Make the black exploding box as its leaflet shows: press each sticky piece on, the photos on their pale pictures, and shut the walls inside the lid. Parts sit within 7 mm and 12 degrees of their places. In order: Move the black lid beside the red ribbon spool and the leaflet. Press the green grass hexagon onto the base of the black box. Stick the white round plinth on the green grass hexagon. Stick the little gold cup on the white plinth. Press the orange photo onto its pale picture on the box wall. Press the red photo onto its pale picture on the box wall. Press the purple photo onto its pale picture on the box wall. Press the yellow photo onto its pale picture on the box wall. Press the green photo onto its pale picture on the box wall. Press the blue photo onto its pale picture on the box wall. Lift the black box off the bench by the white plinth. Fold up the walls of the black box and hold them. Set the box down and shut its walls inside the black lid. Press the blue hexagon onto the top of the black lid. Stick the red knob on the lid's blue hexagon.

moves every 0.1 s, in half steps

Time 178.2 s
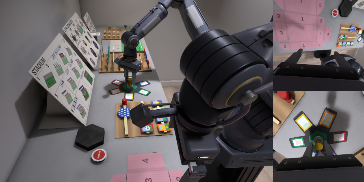C535 R495637468500600500418500558041e552534500 L523584315499596526495474596110e595518329

hold
hold
hold
hold
hold
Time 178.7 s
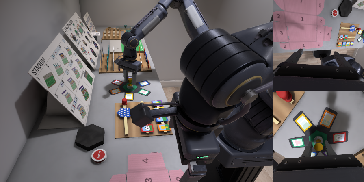C535 R495637468500600500418500558042e552534500 L523584315499597526495474596110e596518329

R503482501
R502464499
R504448491500498500500
R511446478500494500500
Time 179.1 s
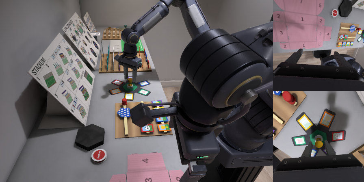C535 R495631467500600500418500557042e555532499 L523584315499597526495474596110e596518329

R522462457500488500500
R534484432500484500517
R543496407500478500500
R550498390500472500500
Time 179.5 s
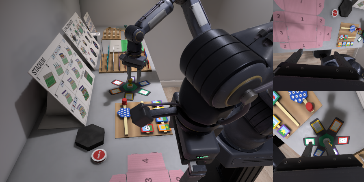C535 R501626454500600500412500548042e556529495 L523584315499597526495474596110e596518329

R554500383500470500500e472502469
R555500385500472500500
R557498381499470498500
R555498385499472498500
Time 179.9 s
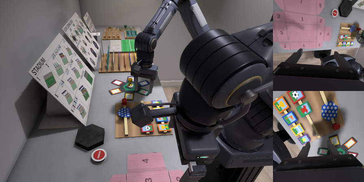C535 R512626429500600500404500528059e550529487 L523584315499597526495474596110e596518329

R555500385498472501500
R554500383498472501500
R554498383500470500500
R551500391500472500500
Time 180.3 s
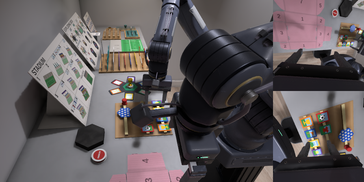C535 R523626405500600500400500507059e542531472 L523584315499597526495474596110e596518329

R545514406498476501500e466524427
R535528429497482499500
R522530457497490499500
R511522478500494500500
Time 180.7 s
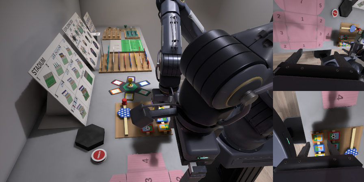C535 R531631389500600500400500494059e537536458 L523584315499596526495474596110e596518329

R503512494
hold
hold
hold
hold
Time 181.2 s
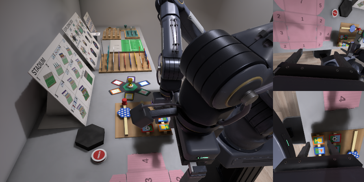C535 R531632388500600500400500493059e536537457 L523584315499596526495474596110e596518329

hold
R502498504
hold
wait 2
R501506502
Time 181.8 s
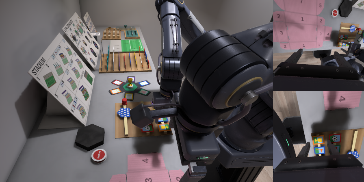C535 R531632388500600500400500493059e536537457 L523584315499596526495474596110e596518329

R502516504
R502530504
R502538504
R502536504497498499500
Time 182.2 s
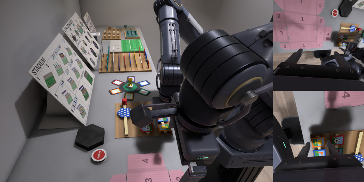C535 R531639388500600500400500492059e534539455 L523584315499596526495474596110e596518329

R502524504
R501510502500500500500
R503502501500500500497
hold
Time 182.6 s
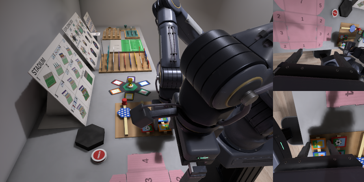C535 R531641388500600499400500492059e533540454 L523584315499596526495474596110e596518329

hold
hold
hold
hold
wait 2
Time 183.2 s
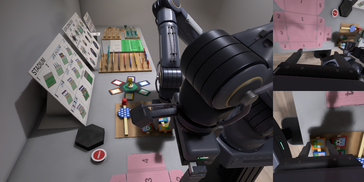C535 R531641388500600499400500492056e533540455 L523584315499596526495474596110e596518329

R501498502500500500497
hold
R501500502500500500497
hold
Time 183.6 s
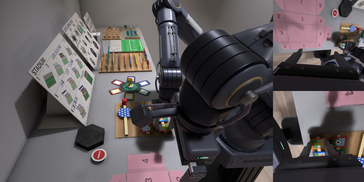C535 R531641388501600499400501492050e533540455 L523584315499596526495474596110e596518329

R501500502501500502497
hold
R501496502500500500497
R501482502
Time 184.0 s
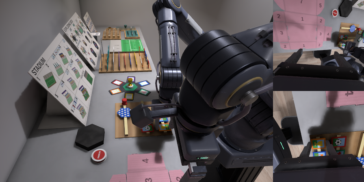C535 R531641389500600500400500492050e533540454 L523584315499596526495474596110e596518329

R501464502500500500497
R498442505
R493428513498498501500
R478442532498496501500
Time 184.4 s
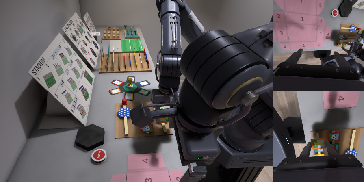C535 R530629390500600499400500491050e537535459 L523584315499596526495474596110e596518329

R461468555500492500500
R443488576502488499500
R431496591500486500500e501510574
R425500598500484500500
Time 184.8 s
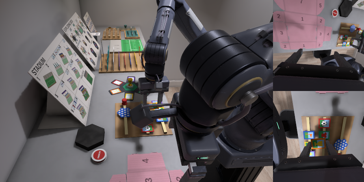C535 R517626406500600499402500482050e539535473 L523584315499596526495474596110e596518329

R425500601500484500500
R423500602501482502500
R421500603501482502500
R422500600500484500500
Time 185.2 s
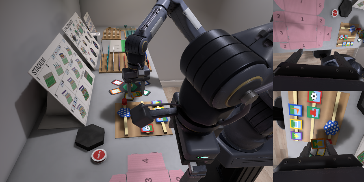C535 R500627428500600499405500470050e540537487 L523584315499596526495474596110e596518329

R424500599500484500500
R423500602501484502500e498528547
R422500600501484502500
R431508591501484502500
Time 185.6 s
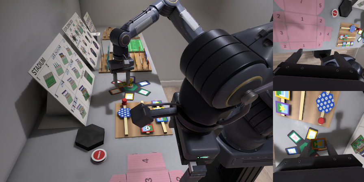C535 R484627448500600499409500459050e540543496 L523584315499596526495474596110e596518329

R443520576501486502500
R461540555
R476554531500496500500
R490548512
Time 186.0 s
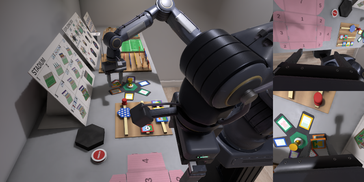C535 R476636458501600499411500454050e537549500 L523584315499597526495474596110e596518329

R499532503
R502514499
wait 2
R503498501
hold
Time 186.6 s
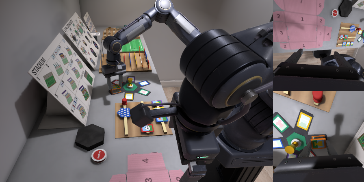C535 R476639458500600499411500454050e536551500 L523584315499597526495474596110e596518329

R503504501
R502512499
R501520497
R501522497501498502500
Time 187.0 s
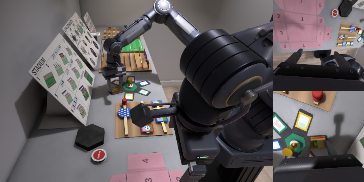C535 R476642458500600500411500454050e535552500 L523584315499597526495474596110e596518329

R502516499
R504506498500500500508
R502500499
hold
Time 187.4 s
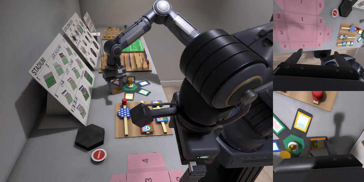C535 R476644458500600500411500454056e534553500 L523584315499597526495474596110e596518329

hold
R503498501
R503492501
R503486501501500502497
hold
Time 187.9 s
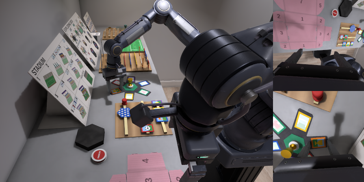C535 R476642458500600500411500454058e535552500 L523584315499597526495474596110e596518329

hold
R500498500
R500498500500500500497
hold
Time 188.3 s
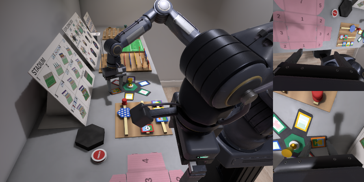C535 R476642458499600500411500454051e535552500 L523584315499597526495474596110e596518329

R503498501500500500497
hold
R503498501500500500497
hold
